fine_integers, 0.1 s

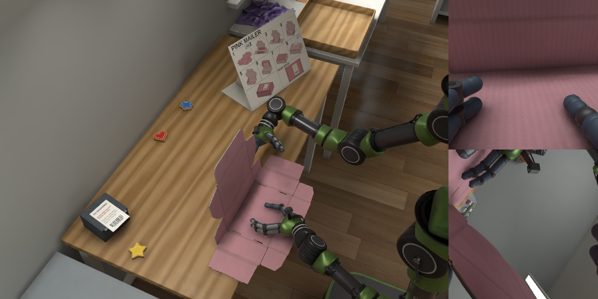R 604 -146 914, -37 93 9, -65 -33 69, 126, tips 0 -76 145, 12 74 147, -12 74 147. L 543 11 797, 97 -12 -23, -14 -98 -10, 80, tips 0 49 145, 12 -48 147, -12 -48 147. Base. Camera 291 892 2156, 27 -61 -75, -91 -41 0
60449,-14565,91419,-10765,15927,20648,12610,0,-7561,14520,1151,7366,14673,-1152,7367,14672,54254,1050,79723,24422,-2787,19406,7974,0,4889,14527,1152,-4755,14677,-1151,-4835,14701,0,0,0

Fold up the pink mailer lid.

56404,-14441,91629,-12583,16044,19983,11572,0,-6881,14806,1151,7360,14675,-1151,7360,14675,54352,1009,79092,24502,-2801,19190,8033,0,4879,14548,1152,-4767,14673,-1152,-4791,14732,-1,-4,0
